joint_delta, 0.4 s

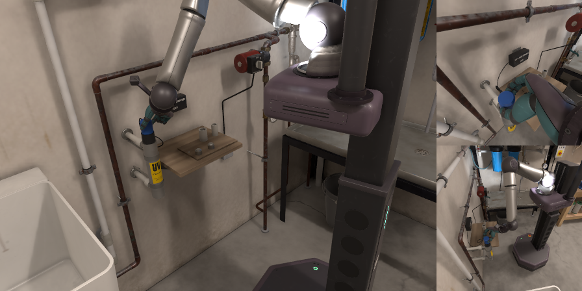R joints -3 69 31 98 62 -67 18, 607 137 194, 60 19 -78, 32 -95 2, 34, tips 16 22 124, 23 71 125, 6 71 124, -10 43 56, -22 42 51. Torso joints 856. Base. Camera -236 842 663, 54 -70 -47, -81 -58 -6

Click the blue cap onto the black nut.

R497514496490498503500485t502534488i498482495m500485495r500500500l501500500 B500500500
